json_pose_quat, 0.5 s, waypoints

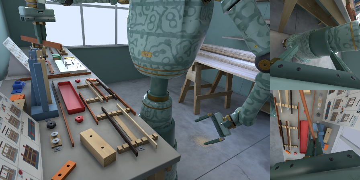R 469 -293 1160, 1 -2 -100, 100 2 1, 5. L -7 276 738, 30 -72 -62, -45 -68 58, 110. Base. Camera 768 444 1258, -72 -58 -39, -64 77 4
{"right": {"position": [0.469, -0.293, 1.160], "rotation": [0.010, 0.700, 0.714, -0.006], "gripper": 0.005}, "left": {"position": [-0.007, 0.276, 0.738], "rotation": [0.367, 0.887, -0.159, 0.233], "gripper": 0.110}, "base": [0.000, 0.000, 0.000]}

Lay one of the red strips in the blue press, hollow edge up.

{"right": {"position": [0.450, -0.420, 1.147], "rotation": [0.009, 0.810, 0.587, -0.007], "gripper": 0.000}}
